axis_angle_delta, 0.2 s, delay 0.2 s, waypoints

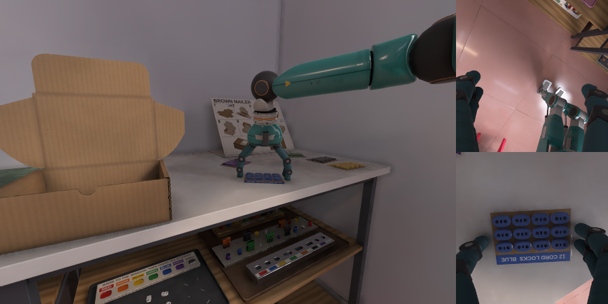R 592 -386 797, 16 -13 -98, -58 -82 2, 112, tips 0 -66 145, 12 63 147, -12 65 147. L 277 454 913, 7 3 -100, 50 -87 1, 126, tips 0 75 145, 12 -74 147, -12 -74 147. Base. Camera 176 -44 954, 86 -47 -18, -48 -88 0

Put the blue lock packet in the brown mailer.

right position: -0.1 0.0 -0.1; rotation: -0.17 0.26 0.95 0.8; gripper: 10.3; thumb: 0.0 0.2 0.1; index: 0.0 -0.4 0.0; middle: 0.0 -1.2 0.0
left position: 0.1 -0.1 0.0; rotation: 0.65 -0.32 -0.69 0.2; thumb: 0.0 0.0 0.0; index: 0.0 0.0 0.0; middle: 0.0 0.0 0.0
base: 0.0 0.0 0.0
